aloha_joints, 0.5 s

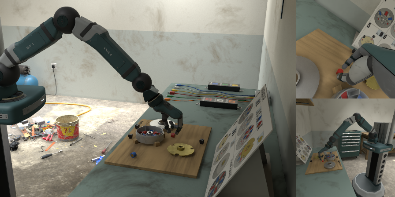R joints 1 47 89 7 18, 731 15 861, 4 18 -98, 97 -25 -1, 7, tips 15 31 124, 15 62 126, 6 43 74. Torso joints 601. Base. Camera 773 -1189 1382, -11 95 -31, 99 12 0
[0.014, 0.816, 1.545, 0.118, 0.305, 0.07, 0.015, 0.031, 0.124, 0.015, 0.062, 0.126, 0.006, 0.043, 0.074, 0.601, 0.000, 0.000, 0.000]

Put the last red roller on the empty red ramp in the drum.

[0.013, 0.838, 1.541, 0.099, 0.307, 0.03, 0.015, 0.037, 0.124, 0.016, 0.057, 0.126, 0.006, 0.043, 0.075, 0.601, 0.000, 0.000, 0.000]
